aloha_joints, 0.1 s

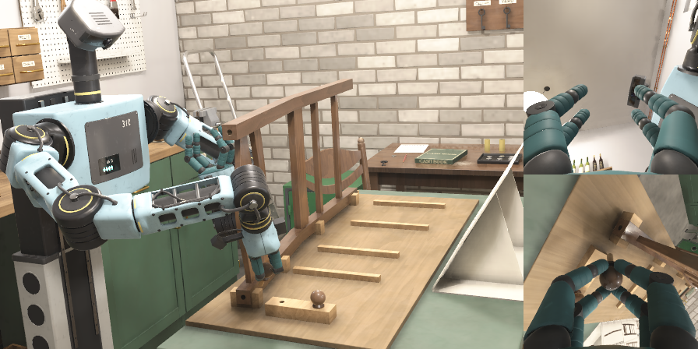R joints 65 29 -58 68 91 -91 -95, 550 -113 115, -14 47 -87, -58 67 46, 6, tips 19 -10 130, 19 12 130, -19 8 130, -19 -7 130. L joints 45 43 -87 111 -145 -107 -76, 286 131 339, -23 0 97, -97 0 -23, 58, tips 19 37 131, 19 -37 131, -19 -37 131, -19 36 131. Torso joints 709. Base. Camera 1145 -1268 599, -44 87 -22, 90 44 -7
[0.788, 0.752, -1.526, 1.943, -2.528, -1.869, -1.329, 0.52, 0.019, 0.037, 0.131, 0.019, -0.037, 0.131, -0.019, -0.037, 0.131, -0.019, 0.036, 0.131, 1.140, 0.507, -1.010, 1.180, 1.588, -1.586, -1.664, 0.05, 0.019, -0.010, 0.130, 0.019, 0.012, 0.130, -0.019, 0.008, 0.130, -0.019, -0.007, 0.130, 0.709, 0.000, 0.000, 0.000]

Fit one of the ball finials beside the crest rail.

[0.787, 0.751, -1.526, 1.941, -2.529, -1.871, -1.329, 0.52, 0.019, 0.038, 0.130, 0.019, -0.037, 0.131, -0.019, -0.037, 0.131, -0.019, 0.037, 0.131, 1.140, 0.505, -1.021, 1.111, 1.668, -1.621, -1.450, 0.00, 0.018, -0.002, 0.127, 0.019, -0.003, 0.123, -0.018, -0.003, 0.125, -0.018, 0.004, 0.125, 0.710, 0.000, 0.000, 0.000]
